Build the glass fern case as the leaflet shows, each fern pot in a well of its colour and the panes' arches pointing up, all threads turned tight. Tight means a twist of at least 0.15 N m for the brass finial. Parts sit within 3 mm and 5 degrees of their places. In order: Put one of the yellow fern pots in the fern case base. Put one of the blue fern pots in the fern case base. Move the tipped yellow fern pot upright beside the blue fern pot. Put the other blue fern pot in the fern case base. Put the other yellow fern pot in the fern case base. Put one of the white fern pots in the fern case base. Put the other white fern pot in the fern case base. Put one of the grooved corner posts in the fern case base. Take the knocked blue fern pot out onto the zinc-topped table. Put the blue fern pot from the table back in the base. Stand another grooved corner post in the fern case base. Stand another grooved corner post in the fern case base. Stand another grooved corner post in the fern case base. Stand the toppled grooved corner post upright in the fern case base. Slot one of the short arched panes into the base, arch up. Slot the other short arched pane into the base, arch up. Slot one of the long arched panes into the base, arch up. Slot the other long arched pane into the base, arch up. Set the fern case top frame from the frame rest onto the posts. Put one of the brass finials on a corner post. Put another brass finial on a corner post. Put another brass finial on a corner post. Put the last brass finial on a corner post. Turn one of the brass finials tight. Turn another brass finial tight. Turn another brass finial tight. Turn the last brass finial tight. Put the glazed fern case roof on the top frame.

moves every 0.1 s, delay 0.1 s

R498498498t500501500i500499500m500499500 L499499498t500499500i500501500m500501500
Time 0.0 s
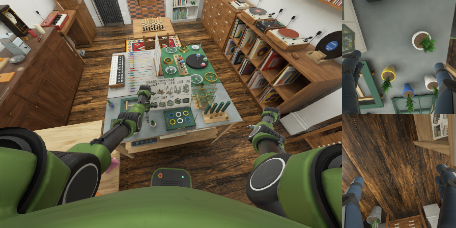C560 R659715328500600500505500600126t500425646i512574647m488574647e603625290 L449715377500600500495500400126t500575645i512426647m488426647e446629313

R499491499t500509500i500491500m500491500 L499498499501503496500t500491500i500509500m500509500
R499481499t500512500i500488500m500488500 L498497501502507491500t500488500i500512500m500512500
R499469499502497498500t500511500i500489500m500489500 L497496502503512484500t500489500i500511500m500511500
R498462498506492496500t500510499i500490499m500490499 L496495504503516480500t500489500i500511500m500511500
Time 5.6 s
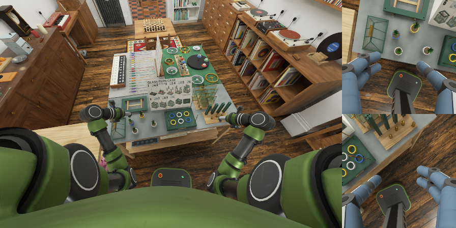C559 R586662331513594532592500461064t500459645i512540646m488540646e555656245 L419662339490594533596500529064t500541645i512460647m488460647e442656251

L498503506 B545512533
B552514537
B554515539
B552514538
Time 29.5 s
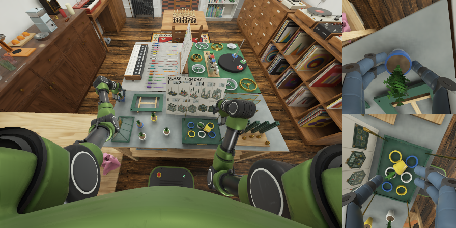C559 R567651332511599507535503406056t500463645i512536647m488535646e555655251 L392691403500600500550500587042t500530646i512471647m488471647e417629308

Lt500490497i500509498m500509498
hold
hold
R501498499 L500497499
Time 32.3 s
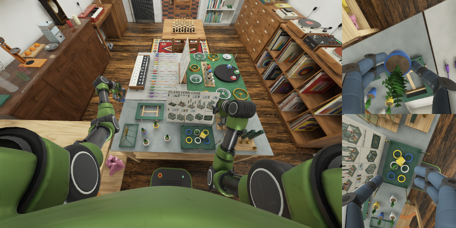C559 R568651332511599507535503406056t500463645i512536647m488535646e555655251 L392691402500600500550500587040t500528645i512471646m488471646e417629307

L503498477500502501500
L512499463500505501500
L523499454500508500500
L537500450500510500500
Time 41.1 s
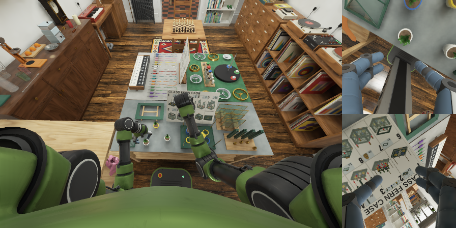C559 R512668369473576559412455518060t500461645i512537647m488538646e543652266 L449693313493599487592511538055t500537645i512464646m488465646e445654229

R483525468482462477500 L500499499
R487523467481463477500
R491520466481463477500
R495517466480464477500
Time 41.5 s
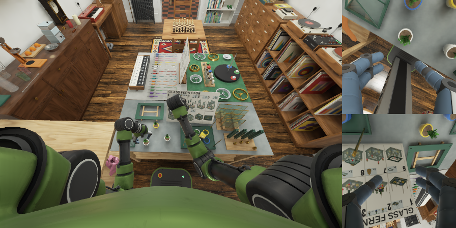C559 R506677358477593529403481484060t500461645i512537647m488538646e541652267 L449692313493599487592512538055t500537645i512464646m488465646e445654229

R499515466480464477500
R502512467479465477500
R505509469479465477500
R507505472479467477500
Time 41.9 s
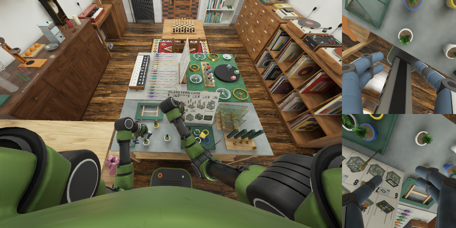C559 R506682346497600500415497448060t500461645i512537647m488538646e538651267 L449692313493599487592512538055t500537645i512464646m488465646e445654229

R508502475480470479500
R508499480483475482500
R507498485487481486500
R505498491492489492500
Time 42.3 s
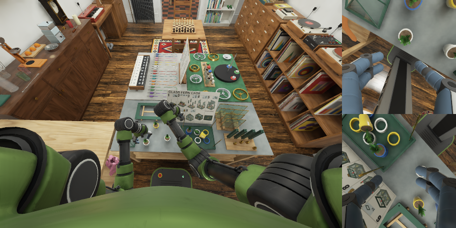C559 R509683338523596482437501422060t500461645i512537647m488538646e535651267 L449692313493599487592512538055t500537645i512464646m488465646e445654229

R503499495496495496500
hold
hold
R500499499
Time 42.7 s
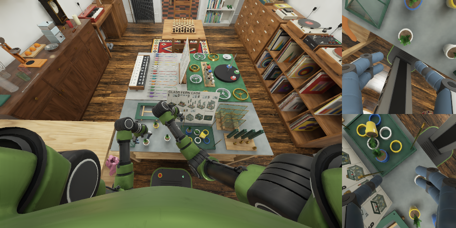C559 R510683337530593479443500418060t500461645i512537647m488538646e534651267 L449692313493599487592512538055t500537645i512464646m488465646e445654229

hold
hold
hold
L501500499
R500499499
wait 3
B500499500
B500492500
B500480500
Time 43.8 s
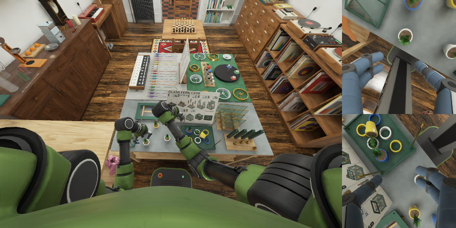C559 R510683337530593479442500418060t500461645i512537647m488538646e534650267 L449693313493599487592512538055t500537645i512464646m488465646e445654229

B500465500
B500452500
L507498498 B499442500
B499436501
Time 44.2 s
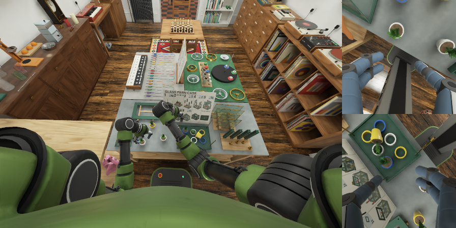C559 R512683337530593479442500418060t500461645i512537647m488538646e538651267 L451693313493599487592511538055t500537645i512464646m488465646e448654229

B499436501
B500440501
B500448500
B500458500
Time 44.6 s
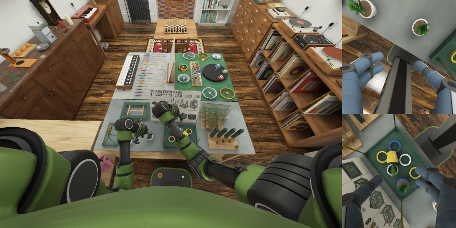C559 R509683337529593479442500418060t500461645i512537647m488538646e532650268 L448692313492599487592512538055t500537645i512464646m488465646e443654229

B500472500
B500487500
hold
hold
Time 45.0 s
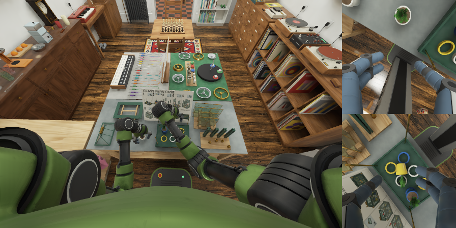C559 R508683337529593479442499418060t500461645i512537647m488538646e531650267 L448692313492599487592512538055t500537645i512464646m488465646e442654229

hold
hold
hold
hold
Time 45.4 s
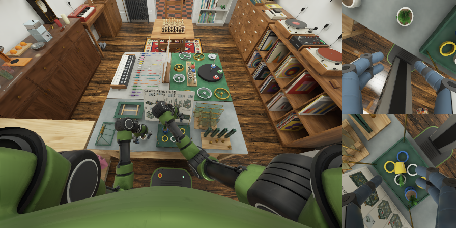C559 R510683337530593479442500418060t500461645i512537647m488538646e536650267 L450693313493599487592511538055t500537645i512464646m488465646e446654229

L502499499
hold
hold
hold
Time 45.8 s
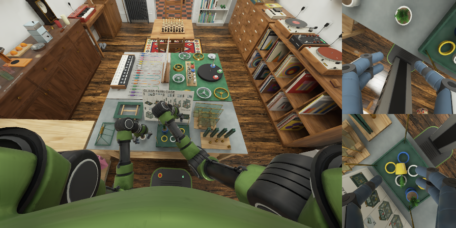C559 R510683337530593479442500418060t500461645i512537647m488538646e534650267 L449693313493599487592512538055t500537645i512464646m488465646e445654229

hold
hold
R502510498 L492499498500496500500
R502521498 L481499497500491500500
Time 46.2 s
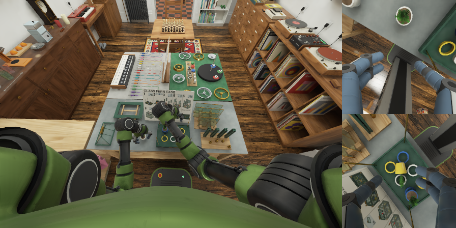C559 R510683337530593479442500418060t500461645i512537647m488538646e534650267 L449693313493599487592512538055t500537645i512464646m488465646e445654229

R502529498 L468500496500486500500
R502528498 L461500495500483500500
R501520498 L462500495500483500500
L469500496500486501500
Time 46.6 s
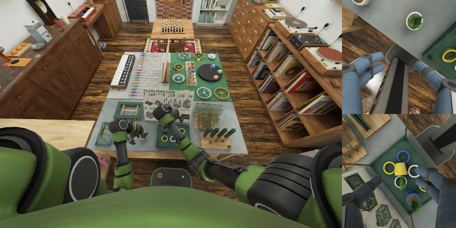C559 R510690337530593479442500418060t500461645i512537647m488538646e535651266 L440693312495599486586511550055t500537645i512464646m488465646e448654229

L481500497500491501500
R501500499
hold
hold
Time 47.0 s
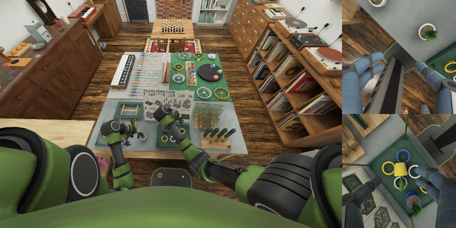C559 R510693336530593479442500418060t500461645i512537647m488538646e536651265 L432693311497599485579511561055t500537645i512464646m488465646e450654229

hold
R501502499 L501501499
R501508499e500509500 L500508499e499509501
R501517499e500518500 L500517499e499518501
R501523499e500525500 L500523499e499525501
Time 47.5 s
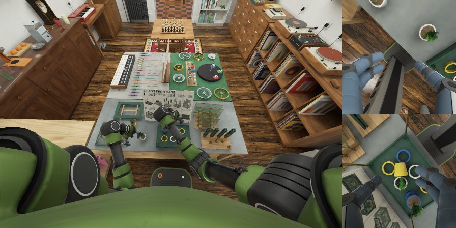C559 R510694336530593479442500418060t500461645i512537647m488538646e536651265 L432693311497599485579512561055t500537645i512464646m488465646e450654229

R500522499e500524500 L501522499e499524501
R500515499e500517500 L501515499e499517501
hold
hold
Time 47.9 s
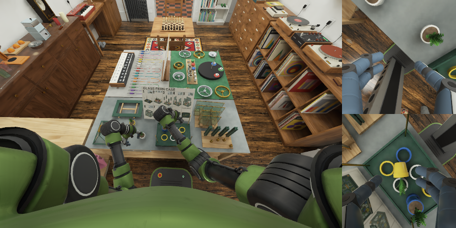C559 R510693336530593479442500418060t500461645i512537647m488538646e536651265 L432693311497599485579512561055t500537645i512464646m488465646e450654229

hold
R501501499
R501508499501500501500
R500517499502499502500
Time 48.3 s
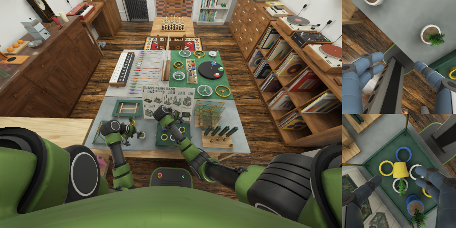C559 R510693336530593479442500418060t500461645i512537647m488538646e536651265 L432693311497599485579512561055t500537645i512464646m488465646e450654229

R500529499
R500537498
R500540498500500501500
R500538499
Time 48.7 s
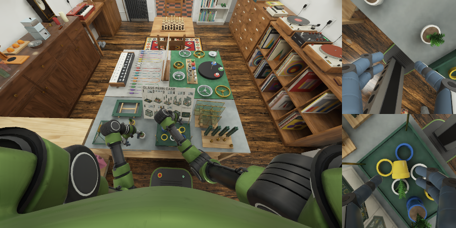C559 R510699337529594481443500418060t500461645i512537647m488538646e537652264 L432693311497599485579512561055t500537645i512464646m488465646e450654229

R500532499
R501524500
R501514499
hold
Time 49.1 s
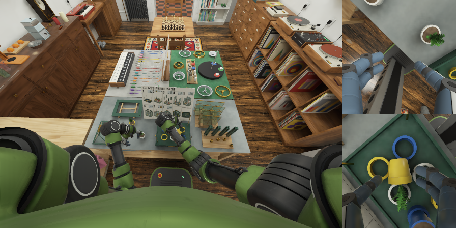C559 R510713336528594480443500418060t500461645i512537647m488538646e536652264 L432693311497599485579512561055t500537645i512464646m488465646e450654229

hold
hold
hold
Rt500508500i500491500m500492500
Rt500512500i500488500m500488500
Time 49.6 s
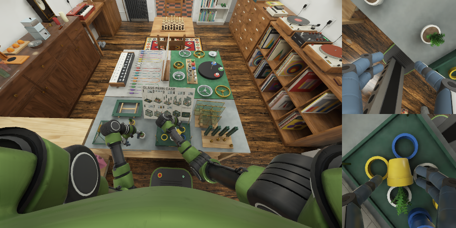C559 R510714336528594480443500418060t500461645i512537647m488538646e536652265 L432693311497599485579512561055t500537645i512464646m488465646e450654229

Rt500512500i500488500m500488500
Rt500507500i500494500m500490500
Rt500501500m500499500
Rt500505499i500497499m500497499
Rt500509497i500494498m500494498
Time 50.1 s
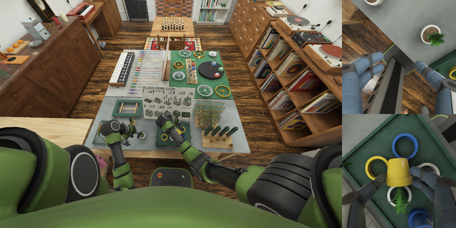C559 R510714336528594480443500418042t500470646i512527647m488530647e536652264 L432693311497599485579512561055t500537645i512464646m488465646e450654229

Rt500512497i500492498m500491498
Rm500491498
Rt500511497i500492498m500490498
R500500499
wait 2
R501491499
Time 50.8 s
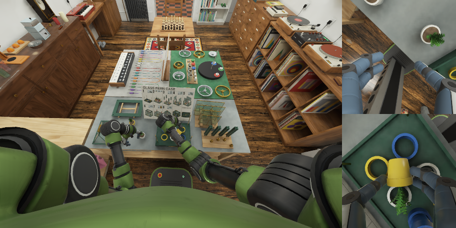C559 R510714336528594480443500418040t500471645i512526647m488530647e536652265 L432693311497599485579512561055t500537645i512464646m488465646e450654229

R501482499
R500467499501500501500
R499455498502501502500
R497443497506502505500
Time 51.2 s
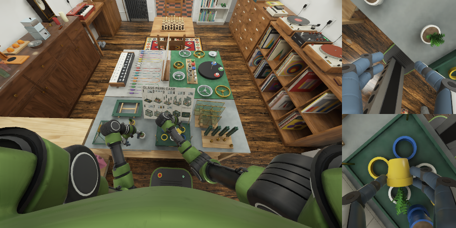C559 R510711336528594480443500418040t500471645i512526647m488530647e537652264 L432693311497599485579512561055t500537645i512464646m488465646e450654229

R495436494509503508500
R491438491515505513500
R487445489520507518500
R484461486524509521500
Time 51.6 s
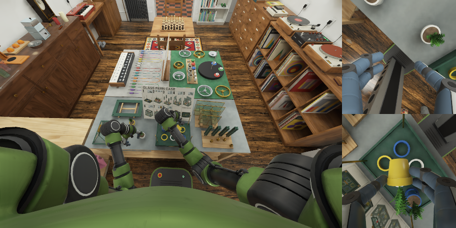C559 R509693336521597487441502419039t500472645i512526646m488530647e539653260 L432693311497599485579512561055t500537645i512464646m488465646e450654229

R483474486526509523500
R483488486526509524500
R482497486527509524500
R481505486527509524500
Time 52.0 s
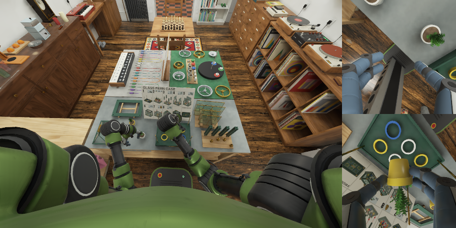C559 R503680332498599513432508427039t500472645i512526646m488530647e547655249 L432693311497599485579512561055t500537645i512464646m488465646e450654229

R481511486527509524500
R481516486527509525500
R481521486527509525500
R481528486527509525500
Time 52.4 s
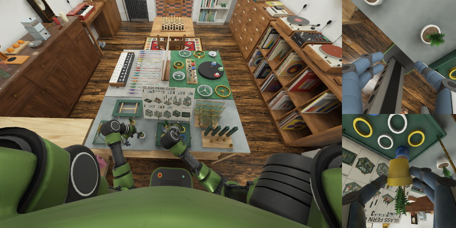C559 R495682329473584548421509439039t500472645i512526646m488530647e560656237 L432693311497599485579512561055t500537645i512464646m488465646e450654230

R481534486526508524500
R483541488524507522500
R485544490520506518500
R490540493513504513500
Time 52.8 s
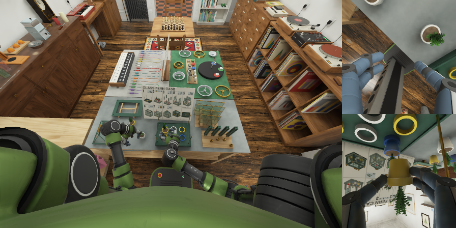C559 R489691326461560570414505448039t500472645i512526646m488530647e570654233 L432693311497599485579512561055t500537645i512464646m488465646e450654230

R494532496507502507500
R498520498
Rt500510498m500489497
hold
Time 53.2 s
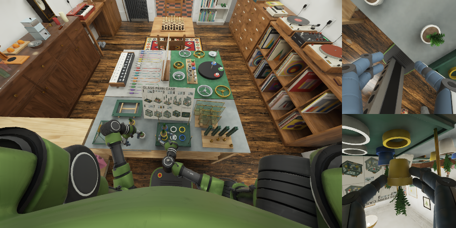C559 R486704324457542580412500453039t500472645i512526646m488530647e568655235 L432693311497599485579512561055t500537645i512464646m488465646e450654230

hold
R501504498500500499500
R501508497500500498500
R501512496499500497500
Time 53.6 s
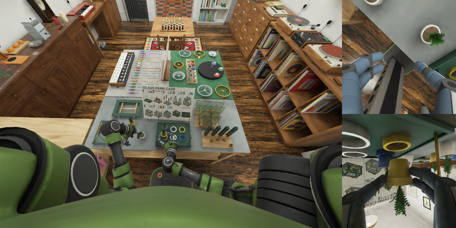C559 R485705324457542580412500453039t500471645i512525646m488530646e568655236 L432693311497599485579512561055t500537645i512464646m488465646e450654230

R501512496499500497500
hold
R501504498
R500501499500500499500
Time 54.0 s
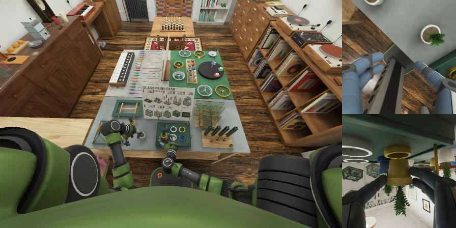C559 R486709323459544580412503453039t500471645i512525646m488530646e567655236 L432693311497599485579512561055t500537645i512464646m488465646e450654230

hold
hold
hold
hold
R500500501
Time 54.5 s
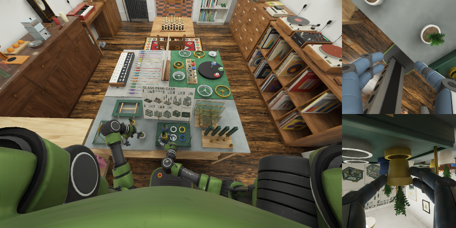C559 R486709323459545580412503453039t500471645i512525646m488530646e566655236 L432693311497599485579512561055t500537645i512464646m488465646e450654230

R500501501
R500503501
R501505500
R501506499
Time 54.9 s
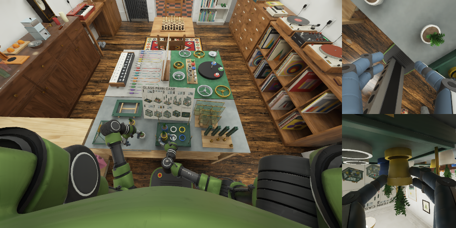C559 R486710323459545580412503453039t500471645i512525646m488530646e566655236 L432693311497599485579512561055t500537645i512464646m488465646e450654230

R500506499
R500506499
R500505499
R500505499
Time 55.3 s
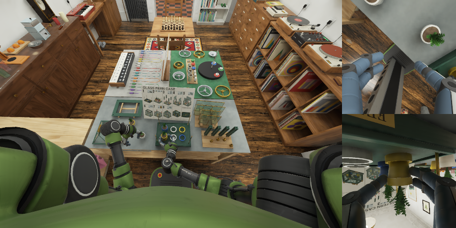C559 R486712323459545580412503453039t500471645i512525646m488530646e565655237 L432693311497599485579512561055t500537645i512464646m488465646e450654230

R500503499
hold
hold
hold
Rt500505499i500497499m500495499 L492499495500496500500
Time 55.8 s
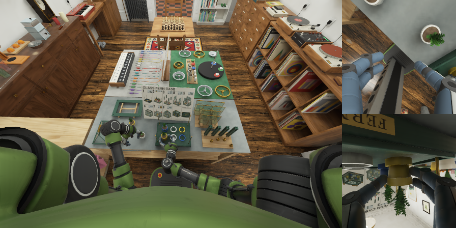C559 R486713323459545580412503453039t500471645i512525646m488530646e565655237 L432693311497599485579512561055t500537645i512464646m488465646e450654230

Rt500499500i500499500m500499500 L482499490500491500500
Rt500498500i500502500m500501500 L468499483500484500500
Rt500497500i500503500m500503500 L459500478500479500500
Rt500497500i500504500m500504500 L450500474500475500500
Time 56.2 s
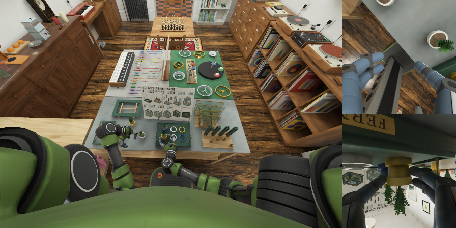C559 R486713323459545580412503453042t500469645i512526646m488531647e565655237 L425693308499599485571511569055t500537645i512464646m488465646e452654229

R500498499t500493500i500510500m500508500 L446500472500472501500
R500491499t500491500i500512500m500508500 L446499472499473501500
R500482500m500506500 L450499473499474501500
R501469500 L459500478499479501500
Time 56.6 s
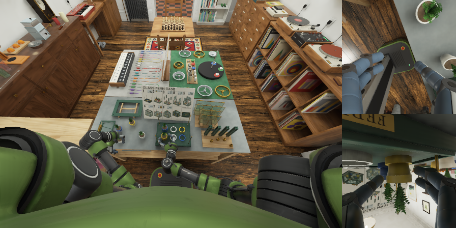C559 R486712323459544580412503453058t500462645i512536647m488538647e565655237 L408693299504599485547511588055t500537645i512464646m488465646e458653232

R501458500 L469500483500484501500
R501446499 L481500490500491501500
R501438501500499500500
R501439512499497498500
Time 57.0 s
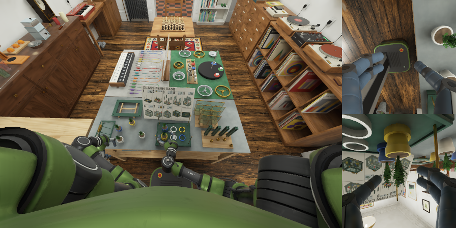C559 R486700323459545579412503453063t500459645i512540646m488540647e569654235 L399693294506599486531511594055t500537645i512464646m488465646e459654237

R501445526497495495500 L500499499
R499455543495492491500
R497463554493488488500
R495468562491485485500
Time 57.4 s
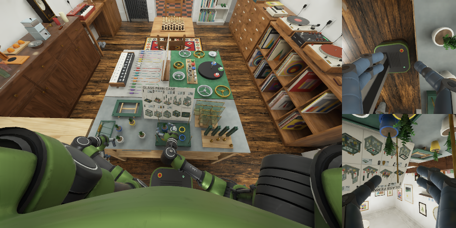C559 R485682330457550576415506448063t500459645i512540646m488540646e568654234 L398693294506599486531512595055t500537645i512464646m488465646e459654237

R493470564490483483500
R488470565489481480500
R484470563487479478500
R476469559486477475500
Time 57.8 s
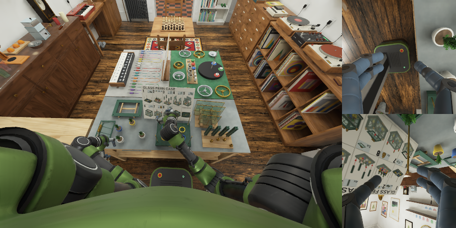C559 R482671353455568558430514430064t500459645i512540646m488540646e553656243 L398693294505599486531512594055t500537645i512464646m488465646e459654237

R469471553484474473500
R460475540483472471500
R453481525482471470500
R447491503482472471500
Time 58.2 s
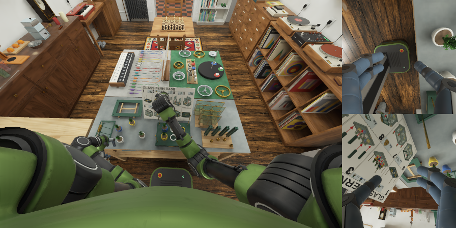C559 R472663370466589531459516410064t500459645i512540646m488540647e534650269 L398693294505599486531512594055t500537645i512464646m488465646e459654237

R444502484484475474500
R447515468487480479500
R453524459490484484500
R461533454493489488500
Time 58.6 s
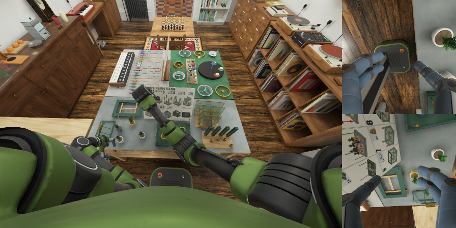C559 R454665364489599508489507401064t500459645i512540646m488540647e517638283 L398693293506599486531512594055t500537645i512464646m488465646e460654236

R467537453495492492500
R473540456497495495500
R478539460498496497500
R484534467
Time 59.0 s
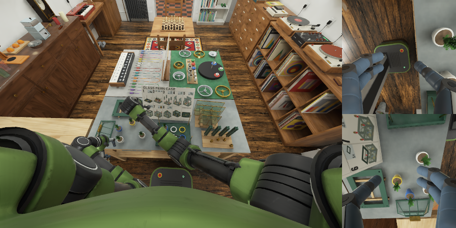C559 R444676351498600502499502400064t500459645i512540646m488540647e510637278 L398693293506599486531512594055t500537645i512464646m488465646e460654237

R490527474
R495516484
hold
hold
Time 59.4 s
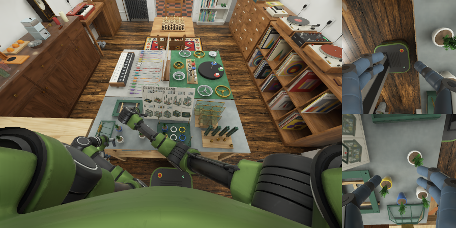C559 R439686342500600501501501400064t500459645i512540646m488540647e510639274 L398693294506599486531512594055t500537645i512464646m488465646e460654237

hold
hold
B500506500
B500517500
B500530499
